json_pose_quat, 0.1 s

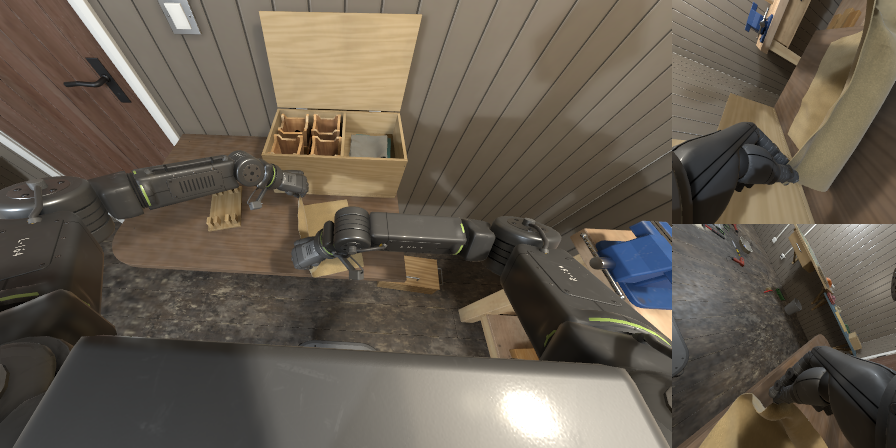R 339 82 81, 25 4 -97, -29 96 -3, 0, tips 12 38 105, 21 38 104, 5 43 107, -9 36 47, -18 35 43. L 560 136 81, 38 1 -93, -10 99 -3, 0, tips 15 -33 106, 15 -43 106, 4 -35 103, -8 -36 47, -18 -35 43. Base. Head 3 57. Camera 123 5 611, 54 3 -84, 5 -100 0
{"right": {"position": [0.339, 0.082, 0.081], "rotation": [0.125, -0.148, 0.981, 0.002], "gripper": 0.000, "thumb": [0.012, 0.038, 0.105], "index": [0.021, 0.038, 0.104], "middle": [0.005, 0.043, 0.107], "ring": [-0.009, 0.036, 0.047], "little": [-0.018, 0.035, 0.043]}, "left": {"position": [0.560, 0.136, 0.081], "rotation": [0.192, -0.052, 0.980, -0.005], "gripper": 0.000, "thumb": [0.015, -0.033, 0.106], "index": [0.015, -0.043, 0.106], "middle": [0.004, -0.035, 0.103], "ring": [-0.008, -0.036, 0.047], "little": [-0.018, -0.035, 0.043]}, "base": [0.000, 0.000, 0.000], "head": [0.051, 1.002]}

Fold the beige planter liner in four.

{"right": {"position": [0.343, 0.067, 0.086], "rotation": [0.119, -0.136, 0.983, 0.035], "thumb": [0.015, 0.060, 0.096], "index": [0.016, 0.031, 0.101], "middle": [0.004, 0.032, 0.100]}, "left": {"position": [0.566, 0.120, 0.087], "rotation": [0.196, -0.035, 0.979, 0.034], "thumb": [0.015, -0.058, 0.097], "index": [0.016, -0.029, 0.100], "middle": [0.004, -0.029, 0.100], "ring": [-0.009, -0.036, 0.047]}}
